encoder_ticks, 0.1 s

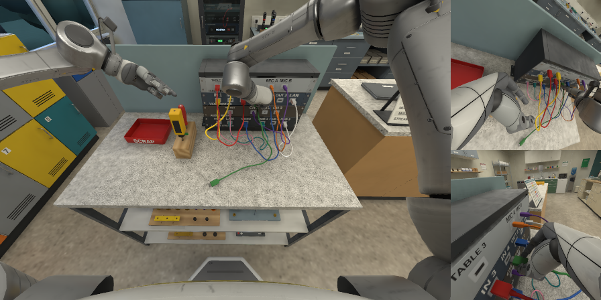R joints 117 32 -120 82 -98 81 -6, 725 -138 1060, 61 -1 -80, -3 -100 -1, 8, tips 15 31 135, 18 62 136, 7 49 68, -11 47 60. L joints 81 79 -79 92 -43 53 -128, 613 186 1167, -32 -85 -42, -81 1 59, 16, tips 15 -28 134, 16 -74 135, 7 -47 81, -11 -43 71. Torso joints 715. Base. Head 0 48. Camera 135 2 1412, 67 0 -75, 0 -100 0
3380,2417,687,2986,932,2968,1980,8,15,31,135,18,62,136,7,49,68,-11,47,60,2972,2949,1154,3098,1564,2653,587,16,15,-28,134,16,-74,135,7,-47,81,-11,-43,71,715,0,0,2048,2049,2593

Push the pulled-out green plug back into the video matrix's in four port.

3376,2418,691,2971,937,2965,1963,0,16,50,130,20,45,130,7,49,68,-11,47,60,2972,2949,1154,3098,1564,2653,587,16,14,-28,135,16,-74,135,7,-47,81,-11,-44,71,715,0,0,2048,2049,2591
